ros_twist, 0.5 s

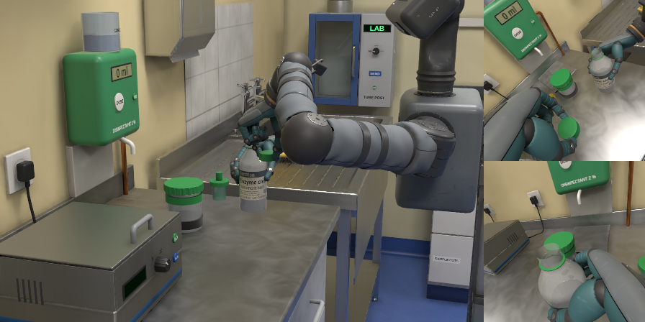R 472 -127 120, -6 79 -61, 100 9 1, 57, tips 15 12 124, 21 83 125, 4 85 125, -12 85 122, -28 81 110. L 382 70 231, -7 -15 -99, -91 41 0, 16, tips 15 -26 124, 17 -70 126, 6 -45 63, -10 -42 56, -22 -42 51. Camera 36 1366 568, 29 -92 -26, -96 -29 -1

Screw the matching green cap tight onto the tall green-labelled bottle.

right_twist: {linear: {x: -0.135, y: 0.146, z: -0.003}, angular: {x: -0.03, y: -0.01, z: 0.39}}
right_gripper: {position: 0.042}
right_thumb: {thumb_x: 0.000, thumb_y: 0.000, thumb_z: 0.000}
right_index: {index_x: 0.000, index_y: 0.000, index_z: 0.000}
right_middle: {middle_x: 0.000, middle_y: 0.000, middle_z: 0.000}
right_ring: {ring_x: 0.000, ring_y: 0.000, ring_z: 0.000}
right_little: {little_x: 0.000, little_y: 0.000, little_z: 0.000}
left_twist: {linear: {x: 0.003, y: -0.074, z: 0.071}, angular: {x: -0.01, y: 0.00, z: 0.71}}
left_gripper: {position: 0.001}
left_thumb: {thumb_x: 0.002, thumb_y: 0.001, thumb_z: 0.002}
left_index: {index_x: 0.000, index_y: 0.000, index_z: 0.000}
left_middle: {middle_x: 0.000, middle_y: 0.000, middle_z: 0.000}
left_ring: {ring_x: 0.001, ring_y: -0.002, ring_z: -0.002}
left_little: {little_x: 0.000, little_y: 0.000, little_z: 0.000}
